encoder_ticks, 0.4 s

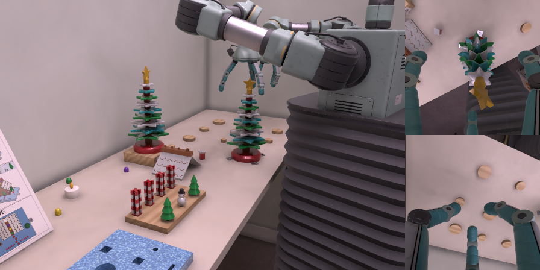R joints 106 45 -101 87 -115 111 86, 547 -298 220, 0 0 -100, -16 99 0, 42, tips 0 -29 146, 25 15 146, -25 14 147. L joints 109 24 -91 113 -106 109 -19, 407 62 257, 0 1 -100, 30 -95 -1, 142, tips 0 82 146, 71 -41 146, -71 -41 146. Torso joints 330. Base. Camera -307 996 455, 67 -68 -30, -71 -70 1
3255,2561,903,3034,735,3313,3022,42,0,-29,146,25,15,146,-25,14,147,3291,2324,1014,3335,838,3292,1830,142,0,82,146,71,-41,146,-71,-41,146,330,0,0,2048

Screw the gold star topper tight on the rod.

3255,2560,903,3033,735,3313,3021,42,0,-29,146,24,14,146,-25,14,147,3285,2306,1024,3348,837,3286,1866,142,0,82,146,71,-41,146,-71,-41,146,330,0,0,2048
